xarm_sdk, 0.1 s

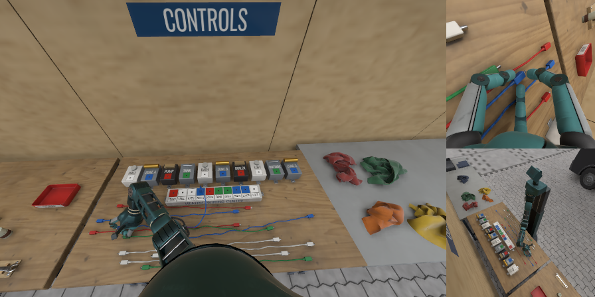R 405 420 23, -1 71 -70, 86 36 35, 26, tips 0 -20 151, 19 11 153, -19 11 153. Base. Camera 109 -13 771, 69 -11 -72, -16 -99 0
arm.set_servo_cartesian([405.0, 419.6, 22.8, 153.3, -37.9, 129.8])
arm.set_gripper_position(147)
arm.move_thumb(0.0, -19.8, 151.4)
arm.move_index(18.6, 10.7, 152.8)
arm.move_middle(-19.0, 11.0, 152.8)
base.move(0.0, 0.0, 0.0)

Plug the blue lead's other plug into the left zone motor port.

arm.set_servo_cartesian([406.0, 422.7, 14.8, 153.2, -37.7, 129.6])
arm.set_gripper_position(98)
arm.move_thumb(0.0, -17.5, 152.8)
arm.move_index(13.6, 7.7, 152.8)
arm.move_middle(-14.0, 8.0, 152.8)
base.move(-0.3, 0.0, 0.0)
